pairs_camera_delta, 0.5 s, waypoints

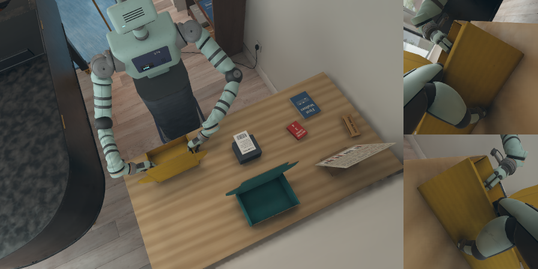R -263 193 1289, 40 50 77, 84 -53 -9, 9, tips 13 30 104, 18 51 105, 4 51 105. L -45 95 1311, 1 68 74, 93 -28 24, 7, tips 13 -25 104, 18 -44 106, 3 -45 106. Base. Camera 1250, -11 -39 -92

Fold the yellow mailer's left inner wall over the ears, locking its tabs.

R: position x=-10 y=-31 z=-75 rotation rx=-1.7 ry=-2.1 rz=+2.5 grip=+18 thumb thumb_x=+0 thumb_y=-9 thumb_z=+0 index index_x=+0 index_y=+9 index_z=+1 middle middle_x=+0 middle_y=+8 middle_z=-1 | L: position x=+2 y=+6 z=+16 rotation rx=+0.1 ry=+0.4 rz=-0.1 grip=-2 thumb thumb_x=+0 thumb_y=+0 thumb_z=+0 index index_x=+0 index_y=+3 index_z=-1 middle middle_x=+0 middle_y=+3 middle_z=-1 | base forward=+0 left=+0 turn_left=+0.0
